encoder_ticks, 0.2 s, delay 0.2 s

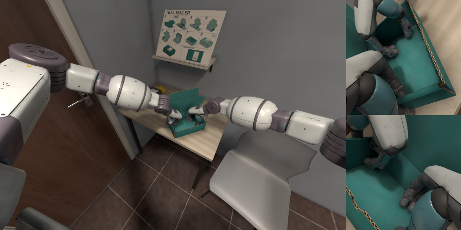R joints 103 26 -102 80 85 -34 -4, 794 58 802, 1 1 -100, 50 86 1, 41, tips 20 29 152, 29 90 154, 6 89 154. L joints 120 45 -125 105 55 -41 39, 714 195 808, -1 27 -96, -79 59 17, 5, tips 21 -36 152, 25 -68 151, 9 -55 82. Torso joints 461. Base. Head 18 44. Camera 198 25 1425, 69 22 -69, 30 -95 0
3223,2339,884,2964,3013,1664,1999,41,20,29,152,29,90,154,6,89,154,3416,2560,624,3244,2669,1582,2488,5,21,-36,152,25,-68,151,9,-55,82,461,0,0,2048,2248,2546

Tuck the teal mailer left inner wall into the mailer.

3209,2334,881,2949,3016,1674,1985,46,22,26,153,29,91,154,5,91,154,3415,2563,624,3243,2669,1584,2486,0,25,-68,140,27,-54,144,9,-55,79,460,0,0,2048,2248,2546
